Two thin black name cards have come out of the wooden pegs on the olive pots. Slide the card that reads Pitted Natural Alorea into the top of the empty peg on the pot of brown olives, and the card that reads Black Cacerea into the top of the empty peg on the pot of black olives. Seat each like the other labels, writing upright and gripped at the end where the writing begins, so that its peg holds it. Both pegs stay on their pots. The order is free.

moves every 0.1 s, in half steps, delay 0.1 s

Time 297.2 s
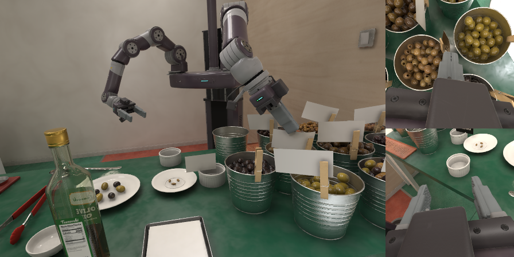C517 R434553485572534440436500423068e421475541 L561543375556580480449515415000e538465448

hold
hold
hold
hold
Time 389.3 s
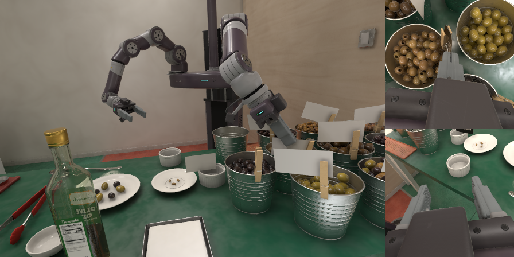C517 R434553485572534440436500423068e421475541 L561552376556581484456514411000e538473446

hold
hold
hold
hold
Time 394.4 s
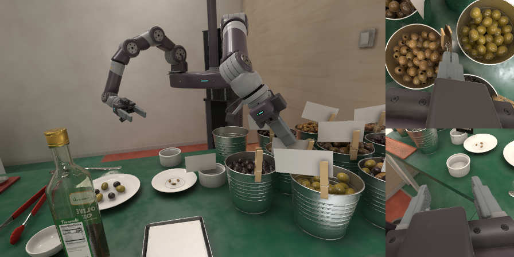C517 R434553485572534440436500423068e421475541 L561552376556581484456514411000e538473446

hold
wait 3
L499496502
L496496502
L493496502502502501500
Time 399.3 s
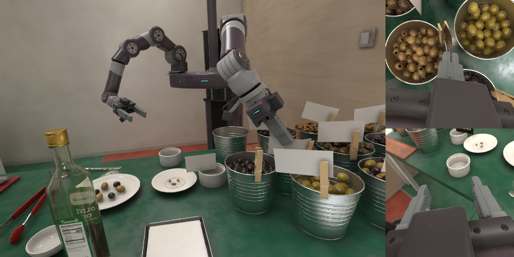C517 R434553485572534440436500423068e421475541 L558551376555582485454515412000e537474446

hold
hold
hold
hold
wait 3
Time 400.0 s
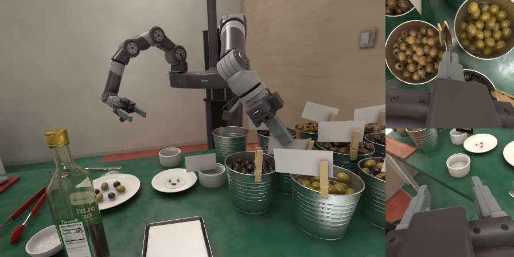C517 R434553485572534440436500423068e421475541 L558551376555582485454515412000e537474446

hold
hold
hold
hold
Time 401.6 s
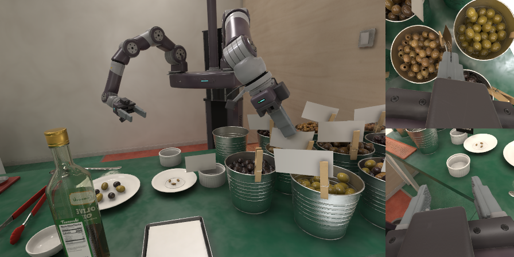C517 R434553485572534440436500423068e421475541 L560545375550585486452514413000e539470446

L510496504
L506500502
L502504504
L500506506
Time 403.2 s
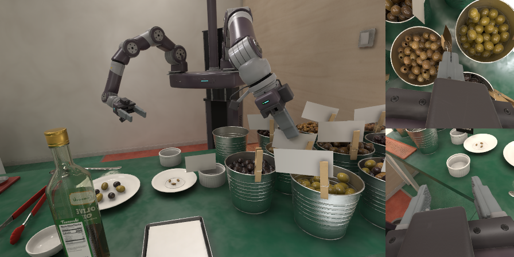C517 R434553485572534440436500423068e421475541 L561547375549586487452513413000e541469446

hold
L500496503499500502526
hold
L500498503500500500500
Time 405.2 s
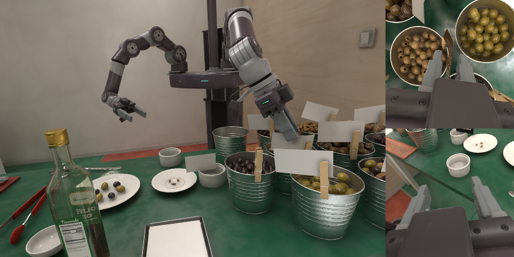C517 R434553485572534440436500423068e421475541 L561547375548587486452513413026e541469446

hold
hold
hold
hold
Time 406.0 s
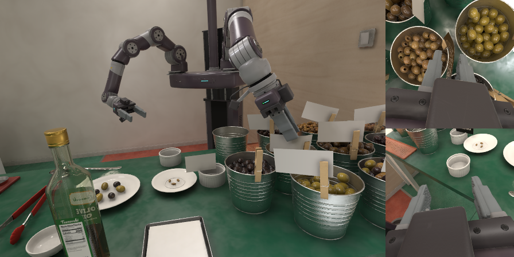C517 R434553485572534440436500423068e421475541 L561547375548587486452513413026e541469446

hold
hold
hold
hold
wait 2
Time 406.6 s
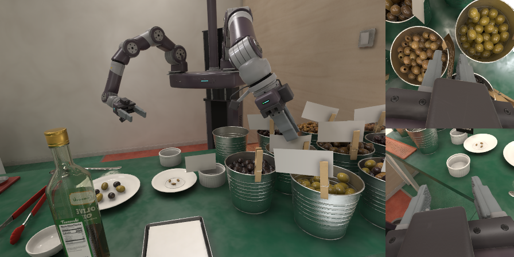C517 R434553485572534440436500423068e421475541 L561547375548587486452513413026e541469446

hold
hold
hold
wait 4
L513500498500500500506
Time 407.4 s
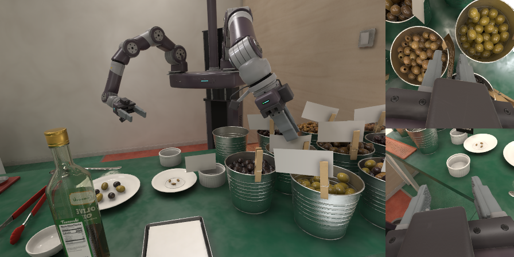C517 R434553485572534440436500423068e421475541 L561547375548587486452513413026e541469446

L524502494
L529504494498496499500
L527506494497492497500
L524508497495488496500
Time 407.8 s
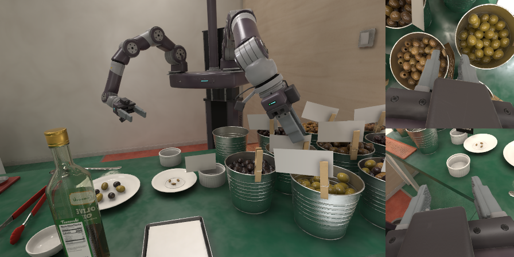C517 R434553485572534440436500423068e421475541 L565548374549586487453513413032e543471445

L521506500494484495500
L519506503492484493500
L516506503494488495500
L510502504497494497500
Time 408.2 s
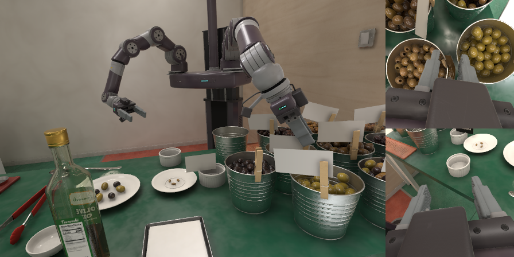C517 R434553485572534440436500423068e421475541 L570550373553584489463511408032e544477444

L503498503498498499500
L500496503
hold
hold
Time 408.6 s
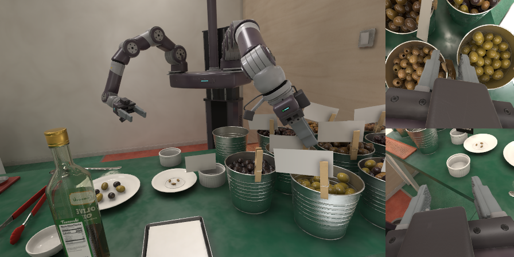C517 R434553485572534440436500423068e421475541 L571550373554583490466510406032e545479444

hold
hold
hold
hold
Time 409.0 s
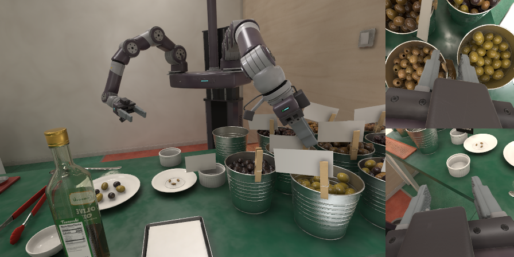C517 R434553485572534440436500423068e421475541 L571550373554583489466510407032e545478444

hold
hold
L497496503497500492500
L496494502493498483494
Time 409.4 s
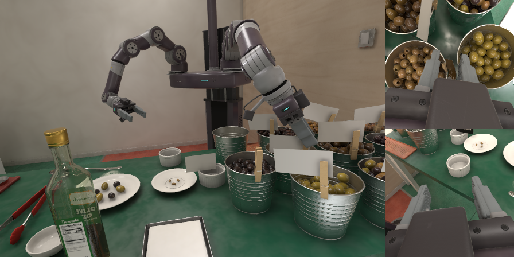C517 R434553485572534440436500423068e421475541 L571550373554583489466510407032e545478444

L496494502493498481500
L496496502493500481500
L497496503495500488500
hold
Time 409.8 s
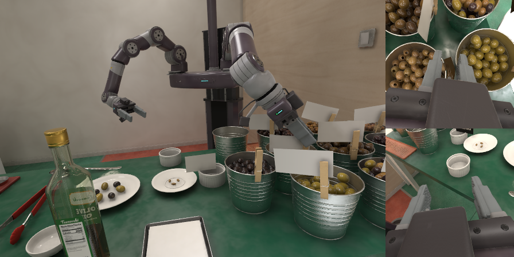C517 R434553485572534440436500423068e421475541 L570550373565575486468510406026e541481445

hold
hold
L500498503
hold
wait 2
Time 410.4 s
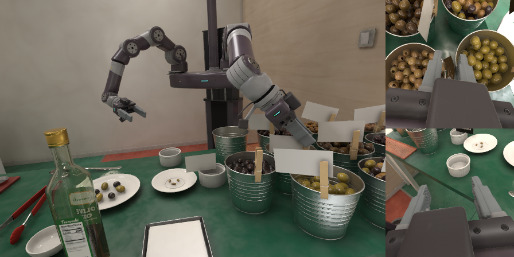C517 R434553485572534440436500423068e421475541 L570550373566574486469510406026e540481445

hold
hold
L500498503500500500497
L500498503500500500496
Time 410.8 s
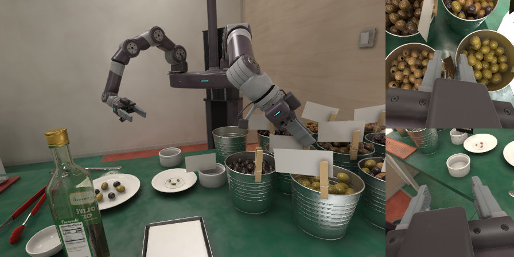C517 R434553485572534440436500423068e421475541 L570550373566574486469510406026e540481445

L500496503500500500497
hold
L502498504500500500497
L502498504
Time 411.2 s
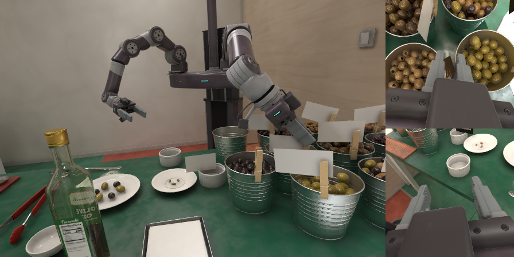C517 R434553485572534440436500423068e421475541 L570550373566574486469510406020e540481445

L500498503500500500497
hold
hold
hold
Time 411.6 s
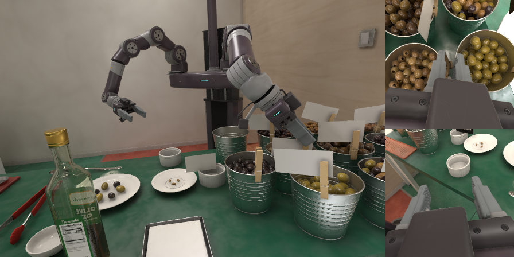C517 R434553485572534440436500423068e421475541 L570550373566574486469511406017e540482445

hold
hold
hold
hold
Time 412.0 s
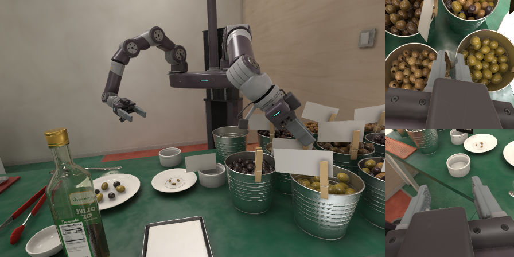C517 R434553485572534440436500423068e421475541 L570550373566574486469511406017e540482445

hold
hold
hold
hold
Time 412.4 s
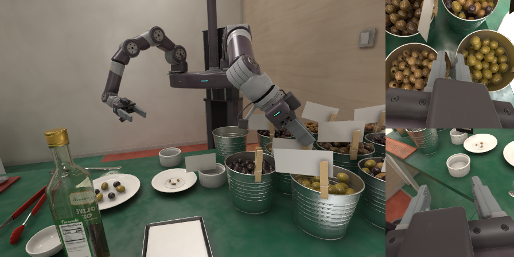C517 R434553485572534440436500423068e421475541 L570550373566574486469511406017e540482445

hold
hold
hold
hold
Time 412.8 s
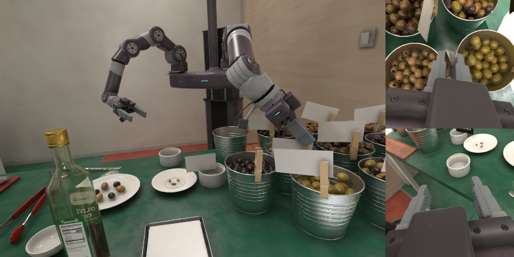C517 R434553485572534440436500423068e421475541 L570550373566574486469511406017e540482445

hold
hold
hold
hold
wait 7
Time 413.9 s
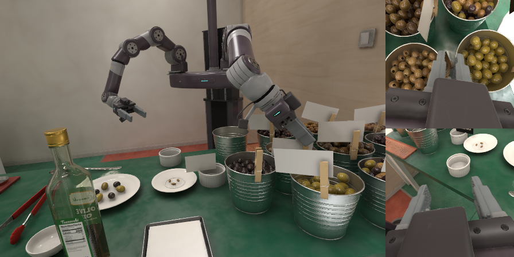C517 R434553485572534440436500423068e421475541 L570550373566574486469511406017e540482445

hold
hold
hold
hold
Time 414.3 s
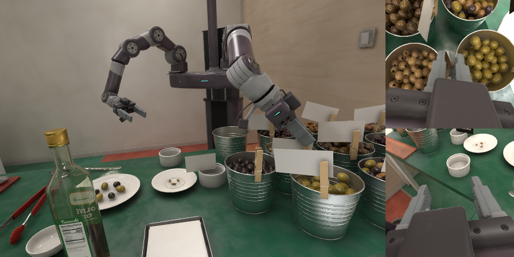C517 R434553485572534440436500423068e421475541 L570550373566574486469511406017e540482445

hold
hold
hold
hold
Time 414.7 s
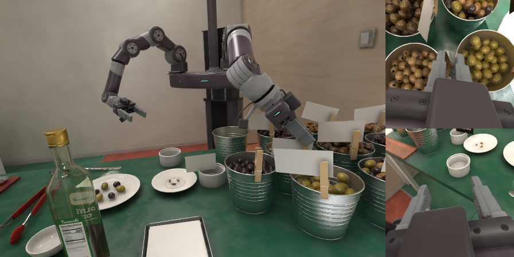C517 R434553485572534440436500423068e421475541 L570550373566574486469511406017e540482445

hold
hold
hold
hold
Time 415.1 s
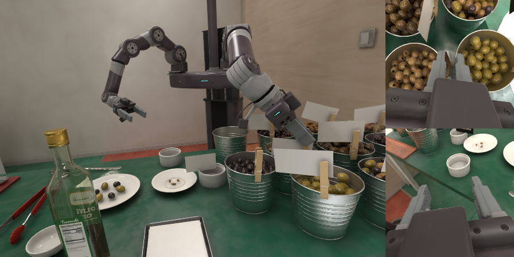C517 R434553485572534440436500423068e421475541 L570550373566574486469511406017e540482445

hold
hold
hold
hold
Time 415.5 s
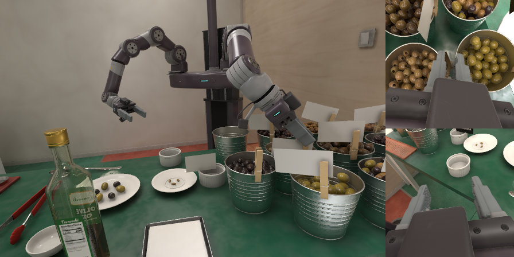C517 R434553485572534440436500423068e421475541 L570550373566574486469511406017e540482445

hold
hold
hold
hold
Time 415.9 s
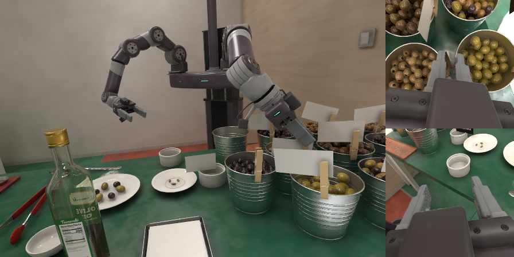C517 R434553485572534440436500423068e421475541 L570550373566574486469511406017e540482445

hold
hold
hold
hold
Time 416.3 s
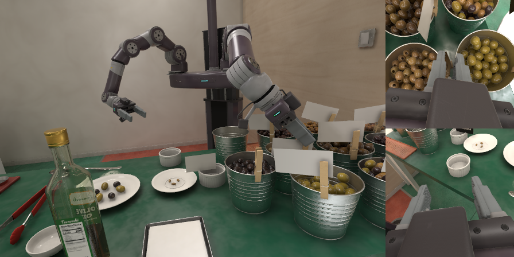C517 R434553485572534440436500423068e421475541 L570550373566574486469511406017e540482445

hold
hold
hold
hold
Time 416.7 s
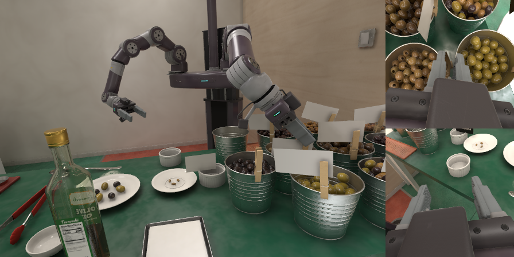C517 R434553485572534440436500423068e421475541 L570550373566574486469511406017e540482445

hold
hold
hold
hold
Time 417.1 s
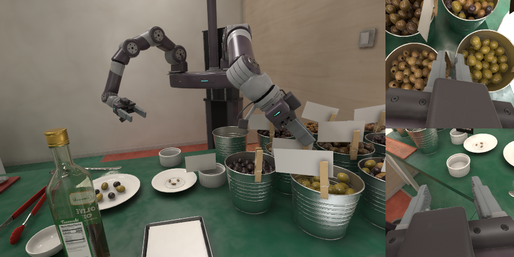C517 R434553485572534440436500423068e421475541 L570550373566574486469511406017e540482445

hold
hold
hold
hold
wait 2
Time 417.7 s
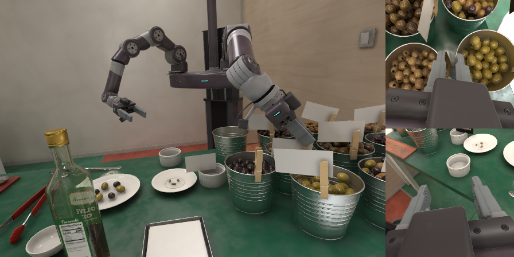C517 R434553485572534440436500423068e421475541 L570550373566574486469511406017e540482445

hold
hold
hold
hold
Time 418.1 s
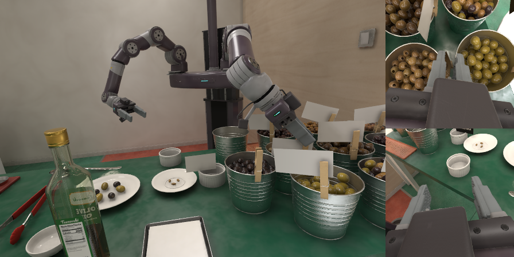C517 R434553485572534440436500423068e421475541 L570550373566574486469511406017e540482445

hold
hold
hold
hold
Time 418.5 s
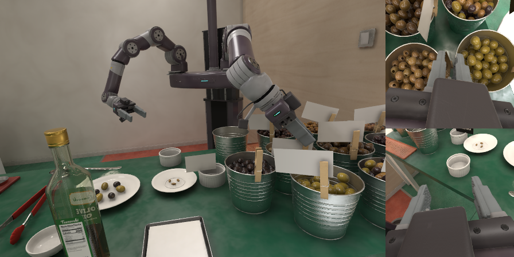C517 R434553485572534440436500423068e421475541 L570550373566574486469511406017e540482445

hold
hold
hold
hold
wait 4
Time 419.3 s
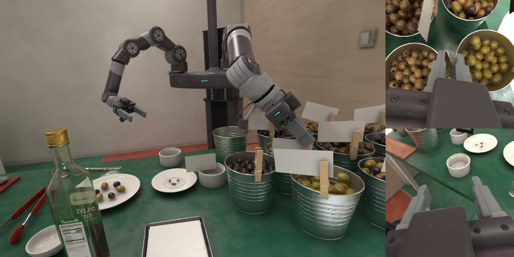C517 R434553485572534440436500423068e421475541 L570550373566574486469511406017e540482445

hold
hold
hold
hold
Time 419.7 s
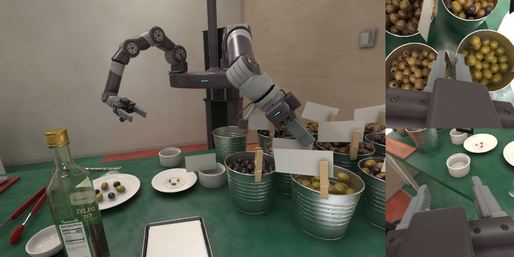C517 R434553485572534440436500423068e421475541 L570550373566574486469511406017e540482445

hold
hold
hold
hold
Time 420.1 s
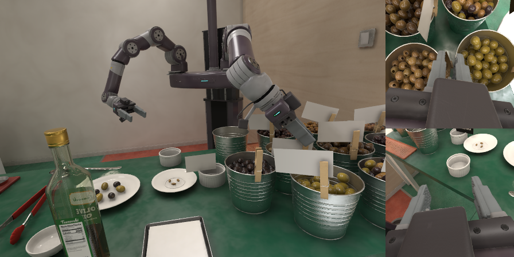C517 R434553485572534440436500423068e421475541 L570550373566574486469511406017e540482445

L502496504
L505496504499498502500
L506496505499498504500
L506494505500498506500
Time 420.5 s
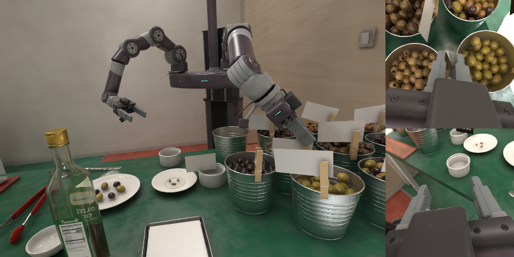C517 R434553485572534440436500423068e421475541 L571550373566574487469510405017e540481445

L505494504500500506500
L505494504499500504500
L505492504499498504500
L505494504499498504500
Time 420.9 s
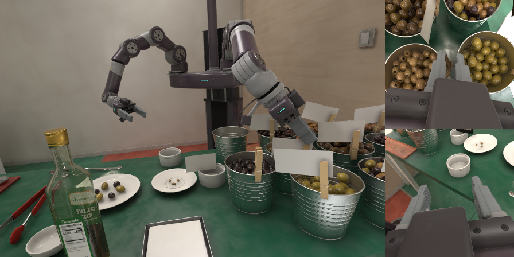C517 R434553485572534440436500423068e421475541 L572549373563577487470509405016e542479445

hold
hold
hold
hold
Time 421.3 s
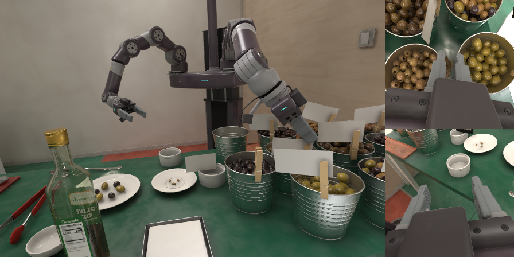C517 R434553485572534440436500423068e421475541 L572549373562578487470508405016e543478445

hold
hold
hold
hold
hold
